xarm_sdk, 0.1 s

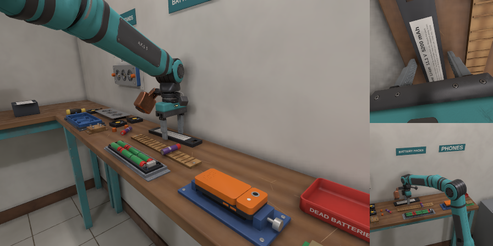R 666 400 17, 0 0 -100, -96 -27 0, 68. Camera 343 -256 271, 48 83 -28, 86 -51 -4
arm.set_servo_cartesian([666.0, 400.5, 17.3, 179.9, -0.2, -74.5])
arm.set_gripper_position(525)

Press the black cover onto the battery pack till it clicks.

arm.set_servo_cartesian([666.1, 400.0, 14.7, 180.0, -0.2, -74.5])
